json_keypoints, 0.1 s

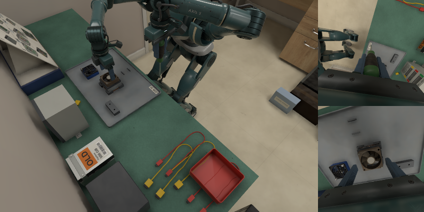R 531 42 99, 0 0 -100, -1 100 0, 81. L 376 252 269, 1 -1 -100, 100 9 1, 29. Base. Camera 769 726 778, -36 -45 -82, -77 64 -1
{"right": {"points": [530.3, 42.6, 219.2, 531.1, -8.2, 99.3, 530.1, 93.0, 99.2]}, "left": {"points": [375.4, 254.0, 389.3, 400.8, 254.6, 269.5, 352.2, 250.0, 269.2]}, "base": [0.0, 0.0, 0.000]}

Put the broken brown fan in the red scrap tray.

{"right": {"points": [530.5, 42.7, 201.0, 531.4, -8.0, 81.1, 530.3, 93.2, 81.0]}, "left": {"points": [375.5, 254.0, 389.6, 386.6, 253.2, 269.6, 366.4, 251.3, 269.5]}, "base": [-0.2, -0.1, 0.000]}
